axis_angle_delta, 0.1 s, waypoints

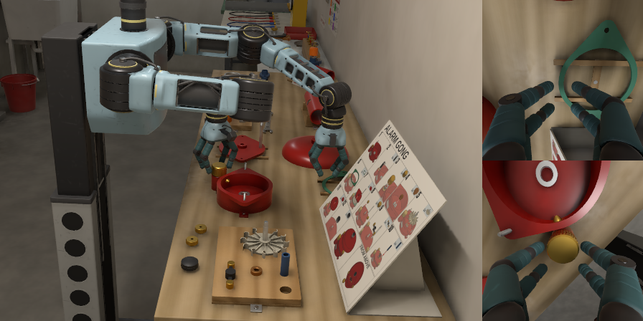R 259 58 68, 0 0 -100, -82 -58 0, 49, tips 19 -33 131, 19 33 132, -19 32 131, -19 -31 131. L 575 64 63, 0 0 -100, 100 1 0, 24, tips 19 20 131, 19 -20 131, -19 -20 131, -19 20 131. Base. Camera 335 -1371 733, 0 91 -41, 100 2 4

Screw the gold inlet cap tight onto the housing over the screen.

right position: -0.8 -1.6 0.0; rotation: 0.00 0.00 1.00 58.1; gripper: 4.9; thumb: 0.0 0.0 0.0; index: 0.0 0.0 0.0; middle: 0.0 -0.1 0.0; ring: 0.0 0.0 0.0
left position: 0.0 -0.1 0.0; rotation: 1.00 -0.02 0.02 0.1; gripper: 2.4; thumb: 0.0 0.0 0.0; index: 0.0 0.0 0.0; middle: 0.0 0.0 0.0; ring: 0.0 -0.1 0.0
base: 0.1 0.1 0.0
